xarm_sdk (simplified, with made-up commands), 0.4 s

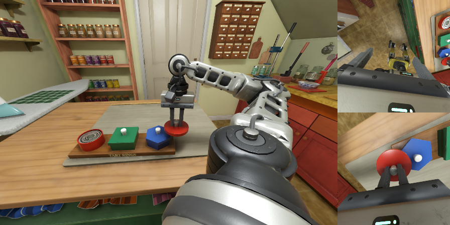R 246 -405 134, -2 4 -100, 90 43 0, 20. L 366 170 456, 0 0 -100, 0 -100 0, 110. Base. Head -59 30. Camera 86 -78 386, 44 -75 -49, -86 -51 0
right.set_servo_cartesian([245.8, -404.7, 134.4, 180.0, -2.6, 115.2])
right.set_gripper_position(156)
left.set_servo_cartesian([366.1, 169.8, 455.9, 179.9, -0.2, 0.1])
left.set_gripper_position(850)
base.move(0.0, 0.0, 0.0)
head.move(-59.2, 29.6)

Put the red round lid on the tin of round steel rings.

right.set_servo_cartesian([333.3, -351.5, 142.6, 179.8, -2.6, 115.3])
right.set_gripper_position(118)
left.set_servo_cartesian([366.3, 169.9, 455.8, 179.9, -0.1, 0.1])
base.move(0.0, 0.1, 0.0)
